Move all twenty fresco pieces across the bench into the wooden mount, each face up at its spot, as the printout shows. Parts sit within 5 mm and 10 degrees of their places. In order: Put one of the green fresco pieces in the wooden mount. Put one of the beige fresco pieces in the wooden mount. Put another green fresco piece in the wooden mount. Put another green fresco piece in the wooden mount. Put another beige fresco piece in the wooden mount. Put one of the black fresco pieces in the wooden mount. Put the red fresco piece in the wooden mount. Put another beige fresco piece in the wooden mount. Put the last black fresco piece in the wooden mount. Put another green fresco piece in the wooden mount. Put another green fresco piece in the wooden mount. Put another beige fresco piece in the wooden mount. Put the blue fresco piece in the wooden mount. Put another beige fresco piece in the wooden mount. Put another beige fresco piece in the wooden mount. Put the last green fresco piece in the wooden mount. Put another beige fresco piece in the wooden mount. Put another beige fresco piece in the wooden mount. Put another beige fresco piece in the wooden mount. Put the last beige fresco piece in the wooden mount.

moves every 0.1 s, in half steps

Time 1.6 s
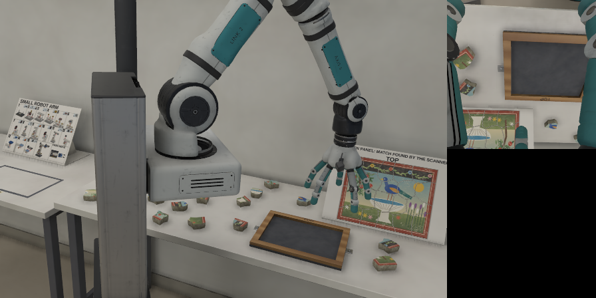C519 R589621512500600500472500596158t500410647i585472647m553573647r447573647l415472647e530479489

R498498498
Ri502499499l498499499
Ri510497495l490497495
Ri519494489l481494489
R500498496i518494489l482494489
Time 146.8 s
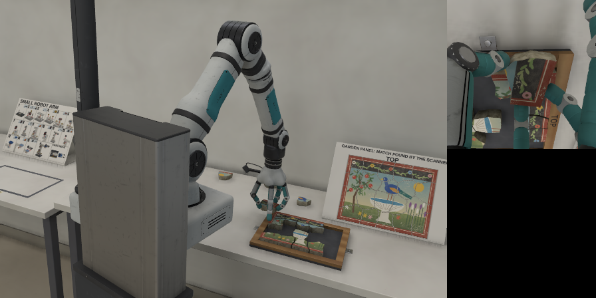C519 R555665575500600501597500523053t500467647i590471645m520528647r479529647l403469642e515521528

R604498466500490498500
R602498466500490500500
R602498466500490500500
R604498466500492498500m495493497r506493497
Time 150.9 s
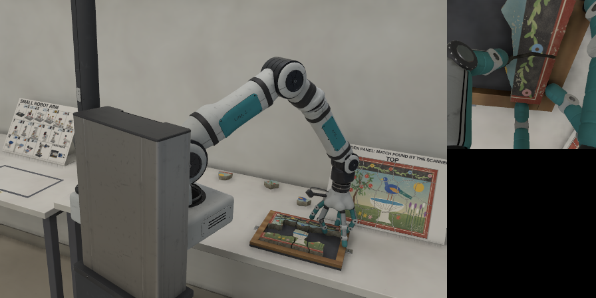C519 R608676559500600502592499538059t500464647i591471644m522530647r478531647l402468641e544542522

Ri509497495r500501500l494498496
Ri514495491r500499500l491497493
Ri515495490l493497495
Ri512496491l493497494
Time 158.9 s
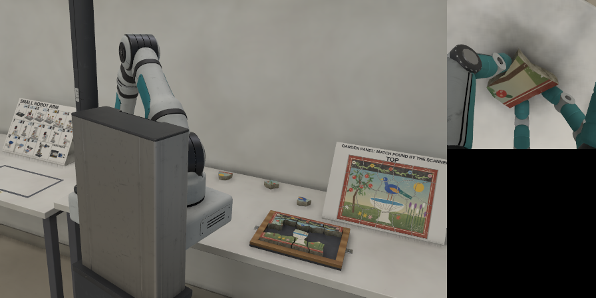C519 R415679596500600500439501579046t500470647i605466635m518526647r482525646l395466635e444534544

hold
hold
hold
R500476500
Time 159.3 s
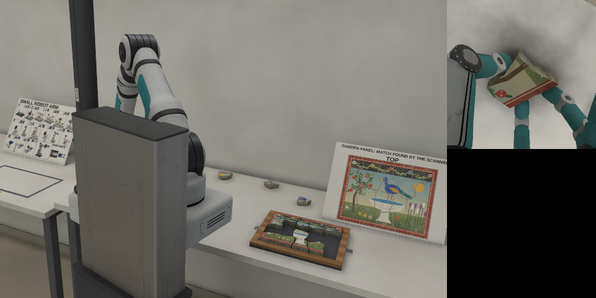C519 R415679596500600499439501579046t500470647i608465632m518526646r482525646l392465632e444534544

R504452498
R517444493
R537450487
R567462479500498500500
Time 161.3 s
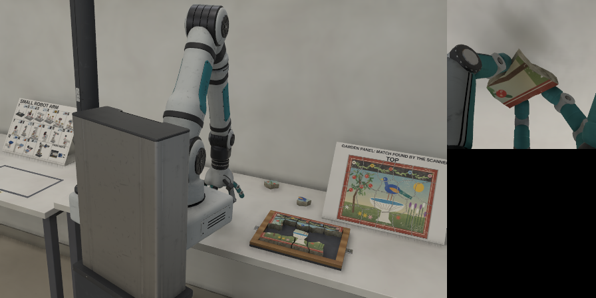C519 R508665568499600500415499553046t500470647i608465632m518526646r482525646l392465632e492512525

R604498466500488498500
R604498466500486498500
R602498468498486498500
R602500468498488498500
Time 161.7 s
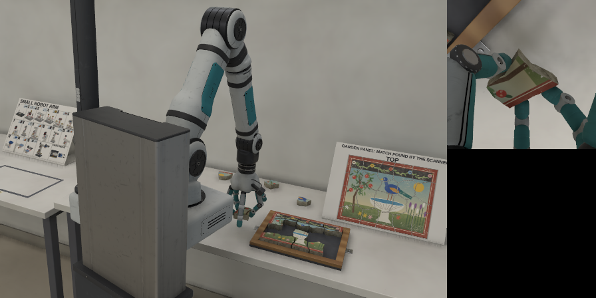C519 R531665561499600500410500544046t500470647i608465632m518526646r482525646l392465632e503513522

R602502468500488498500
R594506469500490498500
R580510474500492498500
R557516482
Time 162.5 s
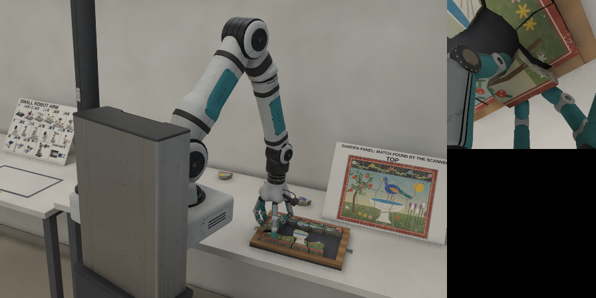C519 R552670555500600500407500537046t500470647i608465632m518526646r482525646l392465632e517518521

hold
R500500498500500498500
R500504498500498498500
R500508498
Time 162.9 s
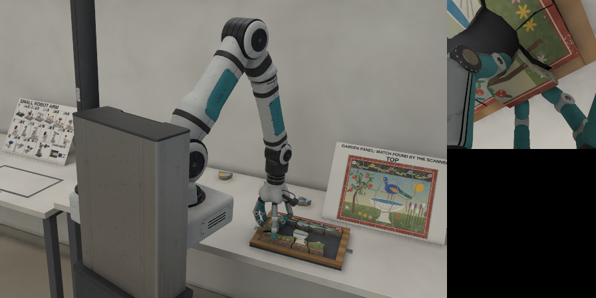C519 R552671554501600499407501536046t500470647i608465632m518526646r482525646l392465632e517518521

R500508500502498500500
R500508500
R500508498
R500508498
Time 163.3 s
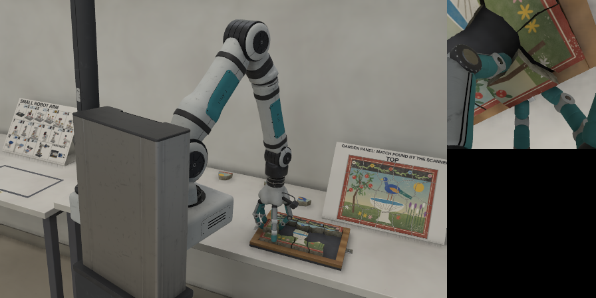C519 R552673555501600500407501536046t500470647i608465632m518526646r482525646l392465632e518520522

R500508498
R500506498
R500506498
R500508498
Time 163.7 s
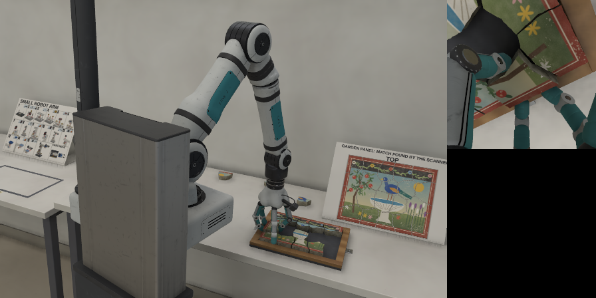C519 R552675555501600500407501536046t500470647i608465632m518526646r482525646l392465632e519521523

R500508498
R500504498
hold
hold
R500500498t500508497i503499498m497495498r503495498l497499498
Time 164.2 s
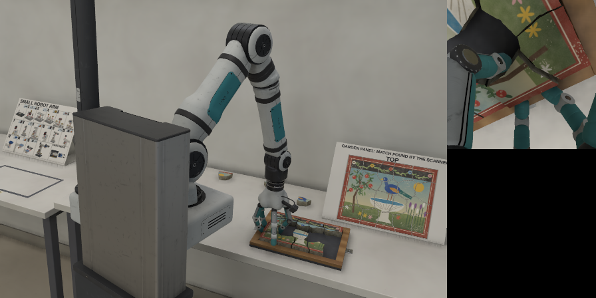C519 R552676555501600500407501536046t500470647i608465632m518526646r482525646l392465632e520522524

Rt500503499i501500499m499498499r501498499l499500499
R500498498t500499500i499500500m501500500r500501500l501500500
Rm501501500
Rt500499500r499501500
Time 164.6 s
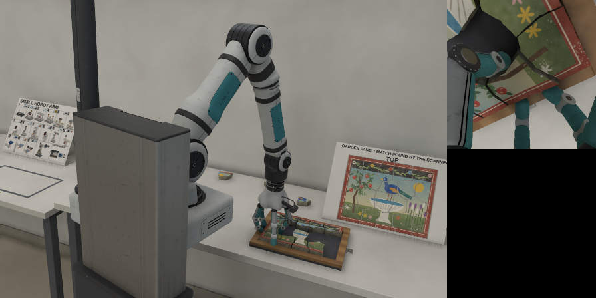C519 R552676555501600500407501536049t500468647i607465632m519527647r482526647l393465632e520522524

Rm501501500
Rt500497500m502502500r498502500
hold
Ri502500500m501501500l498500500
Ri503499499r499501500l497499499
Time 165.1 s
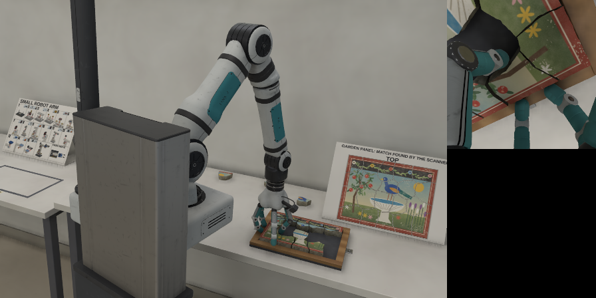C519 R552676555501600500407501536054t500465647i608464632m521529647r480528647l392465632e520522524

Ri501500500l499500500
Ri503499498l497499498
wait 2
R500476498t500499500m501500500r499500500
R502456502
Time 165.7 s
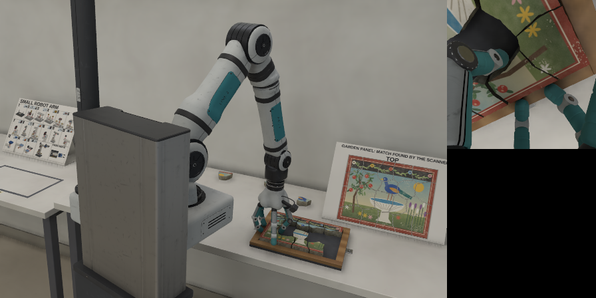C519 R552675555501600500407501536055t500465647i613463629m521529647r480529647l387463629e519521523

R507456510500506500500
R511468517500514500500
R520476529500526500500
R525480538500538500500
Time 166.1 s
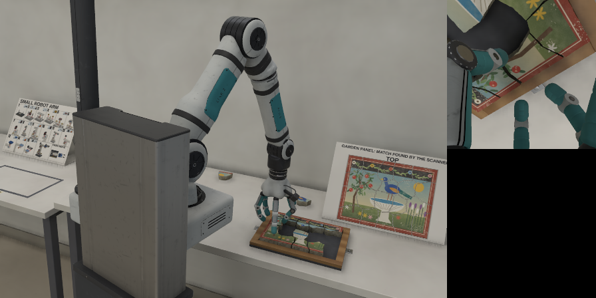C519 R555667559501600500411501546056t500464647i613463629m521529647r479529647l387463629e516518521

R527486544500550500500
R532490546502560500500
R532494546502564502500
R532496546502566502500
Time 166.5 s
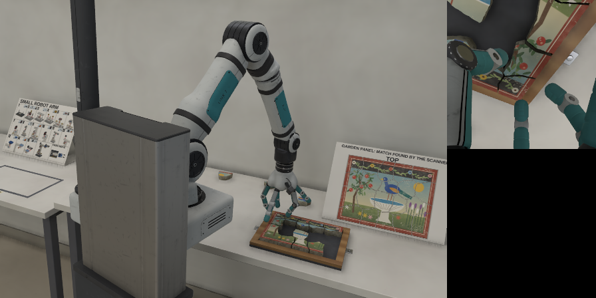C519 R562665569501600500438500578056t500464647i613463629m521529647r479529647l387463629e518521525

R532496548500566500500
R532498548500568500500
R532500548502568500500
R532502546502568500500
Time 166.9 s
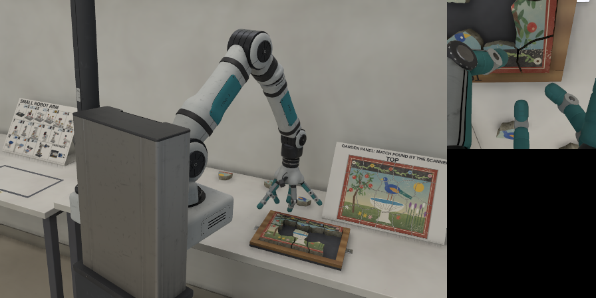C519 R568665580500600500484500599056t500464647i613463629m521529647r479529647l387463629e521527530

R532500546502566500500
R532500546500566500500
R532502546500568500500
R530502548502568500500
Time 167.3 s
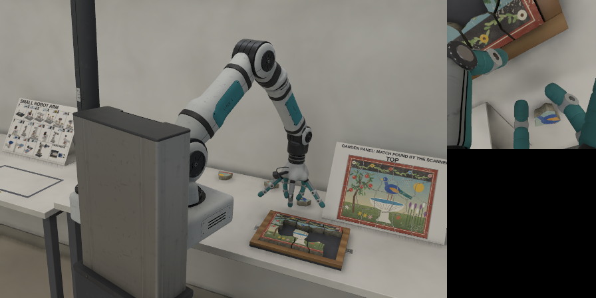C519 R575666591500600499535501594056t500464647i613463629m521529647r479529647l387463629e525534535

R530502548502566498500
R532502546502566500500
R532502546502568500500
R532500546500568500500
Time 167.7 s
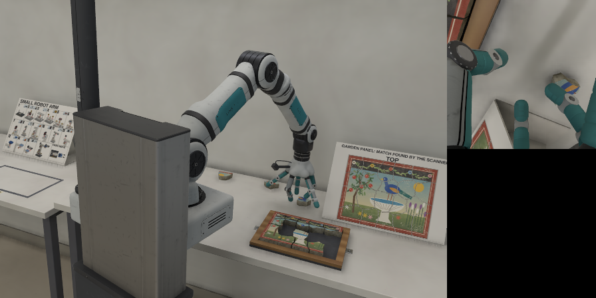C519 R582666602500600500576500565056t500464647i613463629m521529647r479529647l387463629e528542540

R532500546500568500500
R531502544502566498500
R527502538502564498500
R523500534502562500500
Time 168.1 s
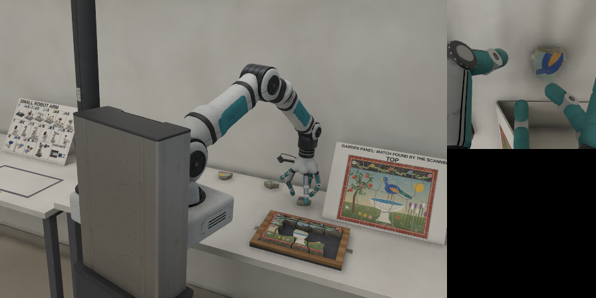C519 R589667612500600500598500520056t500464647i613463629m521529647r479529647l387463629e531552545

R518500529502554500500
R516500523500544500500
R513498517500530500500
R509498511502516500500
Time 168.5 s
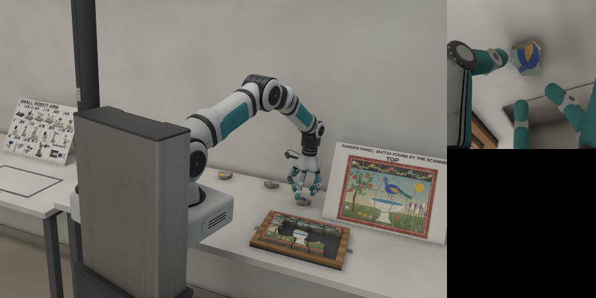C519 R592667617500600499599500486056t500464647i613463629m521529647r479529647l387463629e533559548

R504498506502508500500
hold
hold
hold
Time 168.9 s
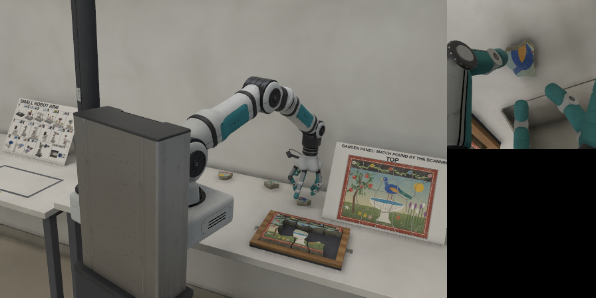C519 R593667618500600500598500483056t500464647i613463629m521529647r479529647l387463629e533560548

R498512498
R498528498
R498540498500498500500
R500544496
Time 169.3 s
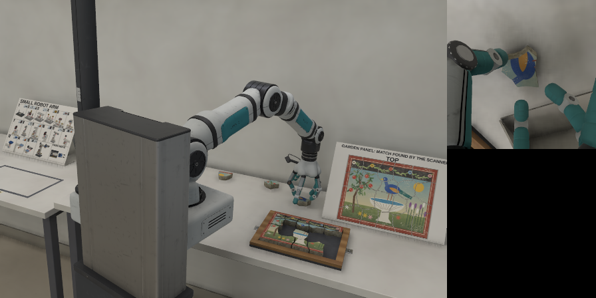C519 R593674618500600500599500483056t500464647i613463629m521529647r479529647l387463629e534564549

R500538496
R500526498
R500512498
hold
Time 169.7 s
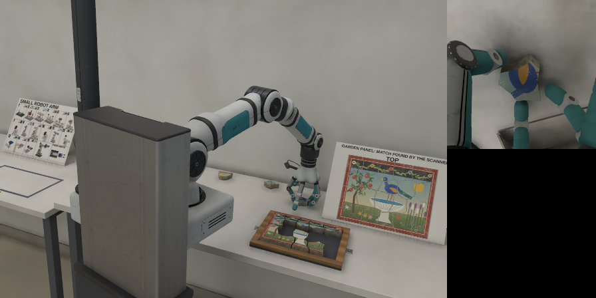C519 R593679618500600500599500484056t500464647i613463629m521529647r479529647l387463629e534568550

hold
hold
R498496498t500505500m498497500r502497500
Rt500506500m497496500r503496500
R498496500t500506500m497496500r503496500
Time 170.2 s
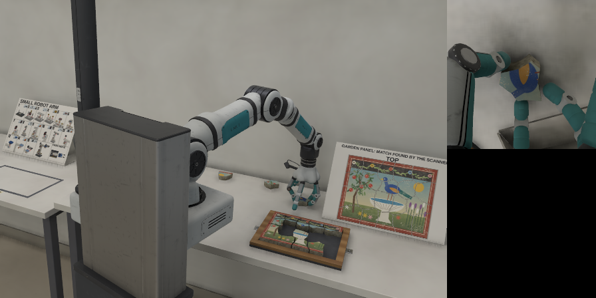C519 R592679618500600500599500484048t500469647i613463629m520526647r481526647l387463629e534567550

Rt500506500m497496500r503496500
R500498498t500506500m497496500r503496500
Rt500502499m497496500r501500500
Rm497496500
Rt500506498m498498499r502496499
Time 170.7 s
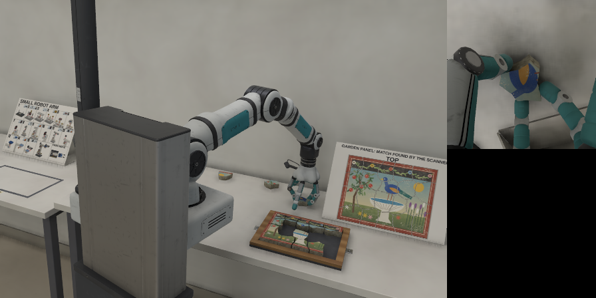C519 R592679619500600500599500484043t500471647i613463629m517523647r482525647l387463629e534568550

Rt500510496i498501502m497497497r504493497l502501502
R500494498t500510497i494502505m497497497r505493497l506502505
R500474498t500508497i494502506m497496498l506502505
R500454496i494502505r505492496l506502505
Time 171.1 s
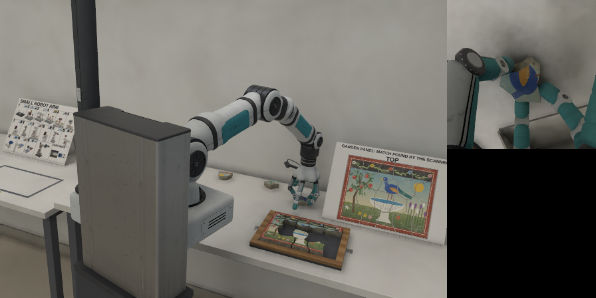C519 R592677618500600500599500484041t500474647i608465633m516522646r482525647l392465633e534566550

R497448492500498500500i494502505l506502505
R495454488500492500500i494502505m496496498l506502505
R495464482500482500500t500508497i494502504r505491497l506502504
R492474475500472500500t500509496i495502503m495495497r505490496l506502504
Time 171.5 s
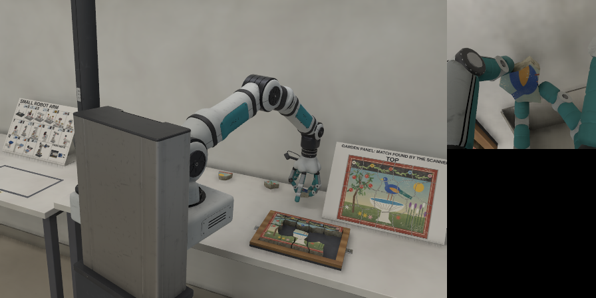C519 R592668616500600500600500490040t500473647i601467639m516522646r482525647l399467639e533558547

R489482465500460500500t500510496l505502503
R487486459500450500500i495502503r506490496l506502503
R487492457500440500500i494502503
R485496455500434500500i494502503l505502503
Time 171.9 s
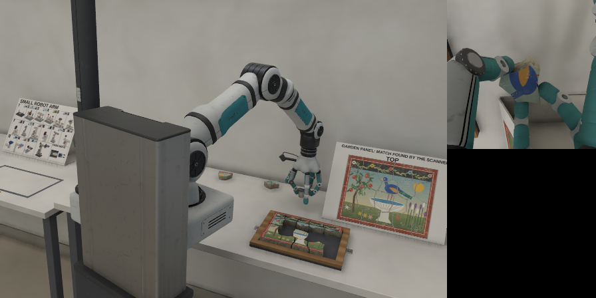C519 R589665609500600500596500527040t500474647i595469642m516522646r482525647l406469643e531549543

R487496455500432500500i495501502l505502502
R487496455498432500500i496501502
R488498453498432500500
R490498453500432500500
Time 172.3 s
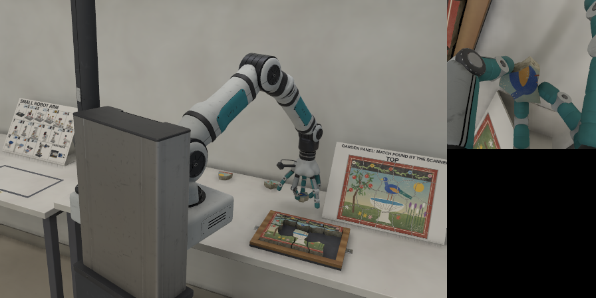C519 R586665599500600500570500571040t500474647i590471645m516522646r482525647l411471645e530542539

R492498452500432502500
R492498452500432502500
R492498452500432500500
R494496452500434498500
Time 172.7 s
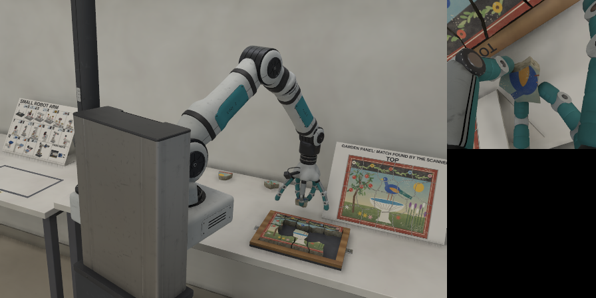C519 R585665589500600501526499597040t500474647i589471645m516522646r482525647l411471645e529536534

R494498452498432500500
R494498452498432500500
R496498452500432500500
R496498452500432500500
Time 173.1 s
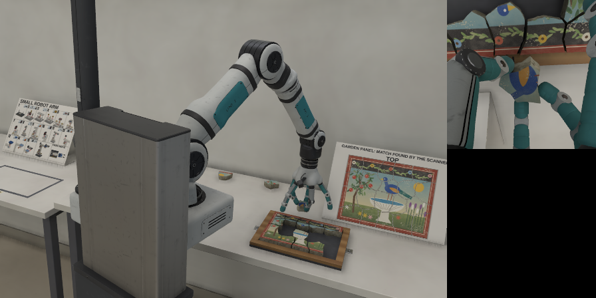C519 R584665579500600500475500597040t500474647i589471645m516522646r482525647l411471645e529532529

R496498452500432500500
R496498452500432500500
R496500452498432500500
R499500454500432500500
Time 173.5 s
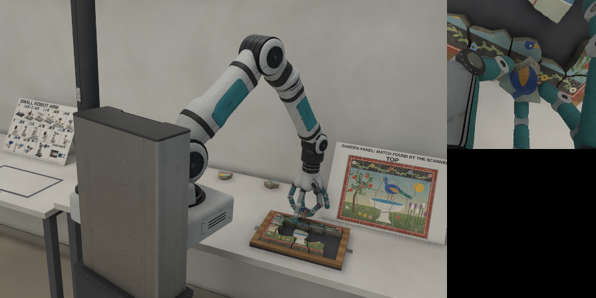C519 R583665569500600500431500572040t500474647i589471645m516522646r482525647l411471645e529528525

R497502458500432500500m496496498r507489495
R497504462500434500500
R498504468500438500500
R498506470500446500500
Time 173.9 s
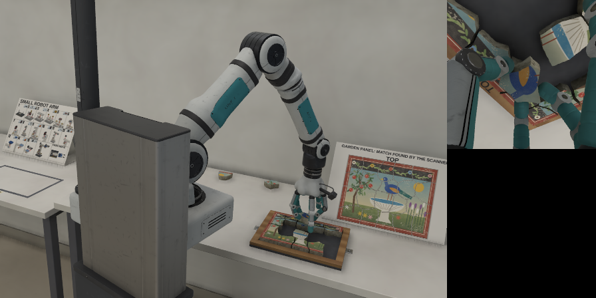C519 R583666561500600500405500530040t500474647i589471645m516522646r482525647l411471645e529527521

R498508476500458500500
R497510482500468500500
R499510490500480498500
R500508496
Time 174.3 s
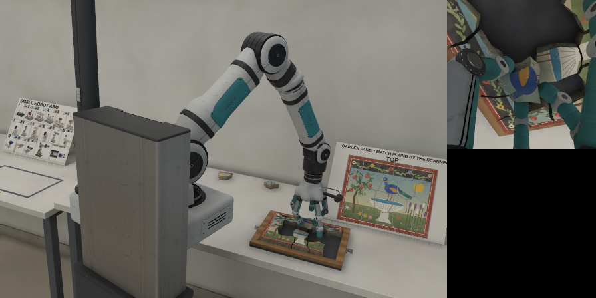C519 R583669557500600500400500505040t500474647i589471645m516522646r482525647l411471645e530527520

R498504498500498500500
hold
R500498498
hold
hold
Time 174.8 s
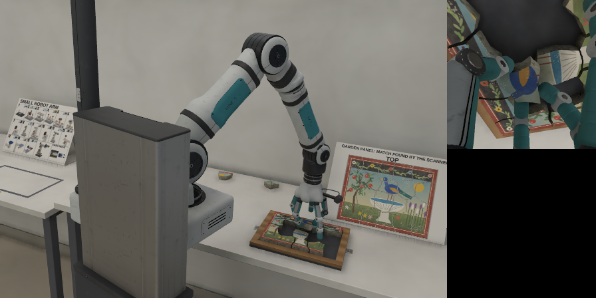C519 R583670557500600500400500504040t500474647i589471645m516522646r482525647l411471645e531527520

R502502498502498498500
R504506496504494496500
R502508496504496498500
R500508496t499509496m497496498r508489494
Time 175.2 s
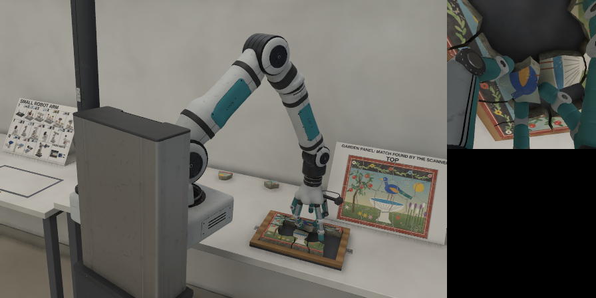C519 R583671557502600502400502502040t500474647i589471645m516522646r482525647l411471645e531528520

R498510498
R498508498
R500504498t499510496r507490495
R500500498
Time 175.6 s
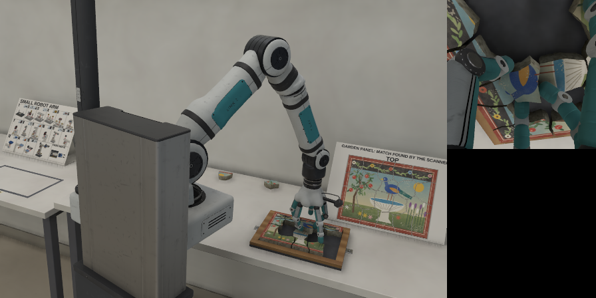C519 R583673557502600502400501502040t500473647i589471645m516522646r483525647l411471645e532529521

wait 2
Rt500505498m498498499r504494498
Rt500501500m499500500r500499500
Rt500499500m500501500r500501500
Rm500501500
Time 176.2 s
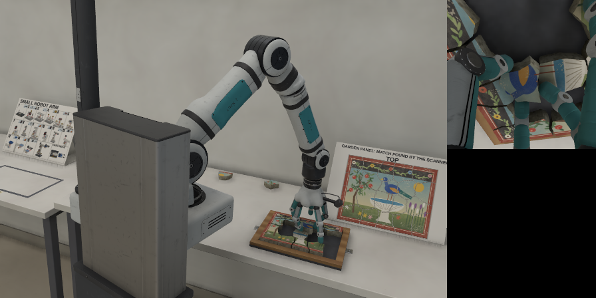C519 R583673557502600502400502502043t500472648i589471645m517523646r482526647l411471645e532529521

Rt500499499m501501499r500500499
Rm501501500r499501500
Rt500496500i502500499m502503500r497503500l498499499
Rt500495500i507498497r498503500l493498497
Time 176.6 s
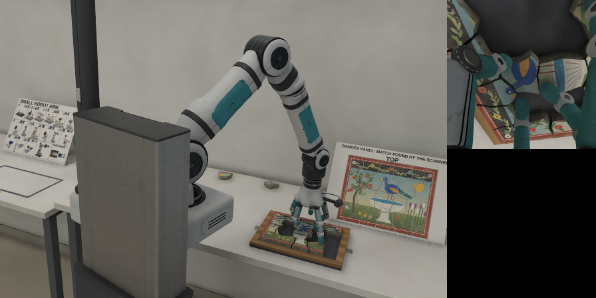C519 R583673557502600502400502502048t500469647i590471645m518525646r480528647l410471644e532529521

Ri513496492r499501500l485495492
Ri513496492r501499500l484495490
Ri513496491r501498500l488496491
Ri511496492l490497492
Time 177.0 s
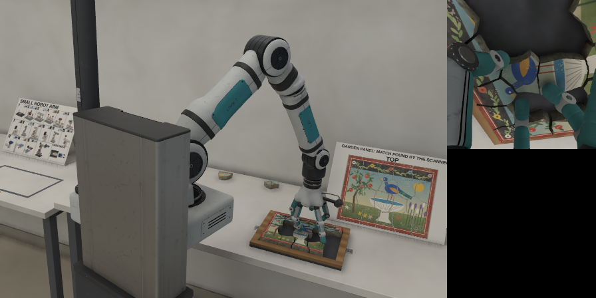C519 R583673557502600502400502502050t500466647i606466635m519526646r481527647l394466635e532529521

Rt500501500i508497493l493497494
hold
Ri502499498l498499498
R498490498i504499496
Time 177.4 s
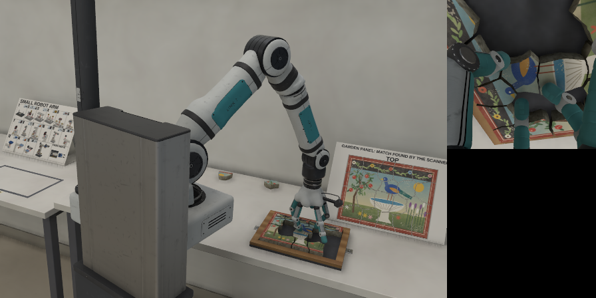C519 R583673557502600502400501502049t500467647i610464632m519526646r481527647l388463630e532529521

R496468500i504499496
R486452507
R470450522i502499498
R449458538
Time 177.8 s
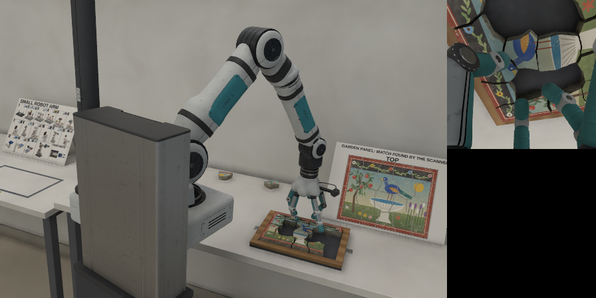C519 R579664560502600502400502502049t500467647i610464632m519526646r481527647l388463629e527523519

R432470549498498502500
R428480554i503499497
R432490549498500502500
R443494540
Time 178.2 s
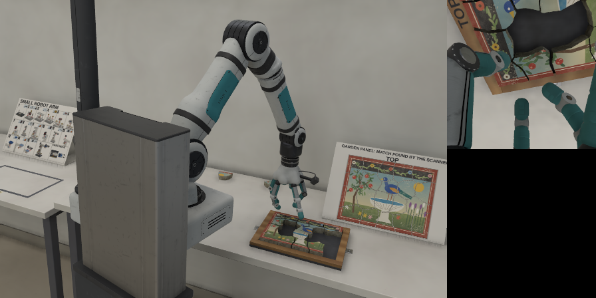C519 R564660571501600501400501502049t500467647i611464631m519526646r481527647l388463629e518520523

R460496529498500502500
R475498516
R488500505
hold
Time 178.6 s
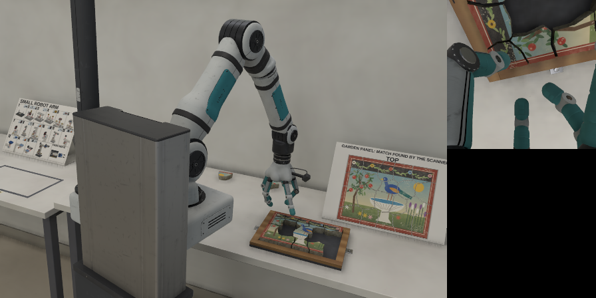C519 R559660574500600500400500502049t500467647i611464631m519526646r481527647l387463629e515520525

hold
R502498498
B505505500
B515514500
B526525500
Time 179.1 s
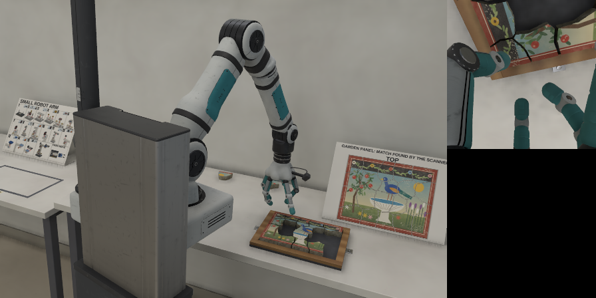C519 R559660577500600500400500502049t500467647i611464631m519526646r481527647l388463629e515520529

B534533500
B539538500
B541540501
B539538501
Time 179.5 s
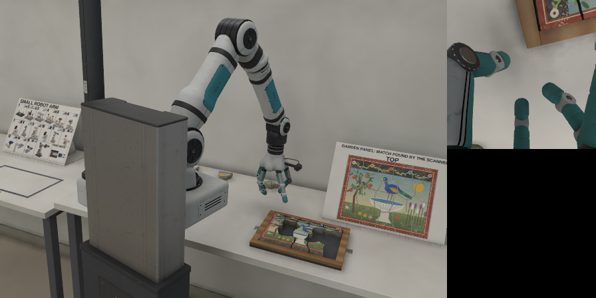C519 R556660601500600500400500501049t500467647i611464631m519526646r481527647l388463629e512520551

B533532500
B525523500
B514513500
hold
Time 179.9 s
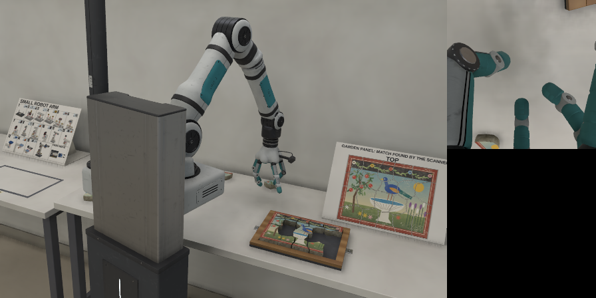C519 R554660617500600500400500501049t500467647i611464631m519526646r481527647l387463629e510519566

hold
hold
hold
hold
